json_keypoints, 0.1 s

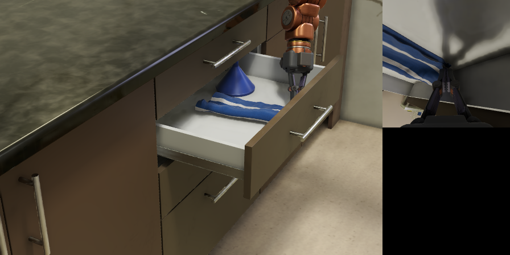R 339 479 29, -53 9 -85, 18 -96 -21, 2. Camera -1191 815 779, 88 -3 -47, -4 -100 -2
{"arm": {"points": [402.4, 468.4, 130.8, 337.5, 489.7, 31.6, 341.4, 468.9, 26.9]}}

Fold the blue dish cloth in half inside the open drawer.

{"arm": {"points": [402.5, 468.5, 130.8, 336.4, 496.5, 33.0, 342.7, 462.0, 25.4]}}
